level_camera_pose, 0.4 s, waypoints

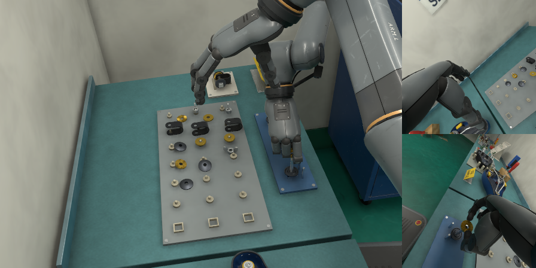R 150 680 676, 9 100 2, -8 2 -100, 12, tips 18 26 107, 26 65 109, 6 44 65, -13 41 58. L 26 385 550, 0 100 0, 100 0 -1, 96, tips 17 13 122, 29 -106 123, 6 -107 125, -18 -107 121. Camera 753, -6 66 75, 100 8 0
R538670419509600502492502400012t500500500i500500500m500500500r500500500 L507596388500600500600500499096t500500500i500500500m500500500r500500500

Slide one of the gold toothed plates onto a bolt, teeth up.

R537671419509600502492502400009t500501499i500497498r500499501
